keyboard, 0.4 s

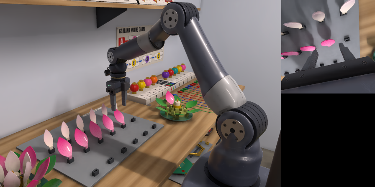R -81 413 967, 4 100 -3, 54 0 84, 64. Base. Camera 525, 1 34 94, 100 -4 0

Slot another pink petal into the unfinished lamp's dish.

> d1 f11 w1
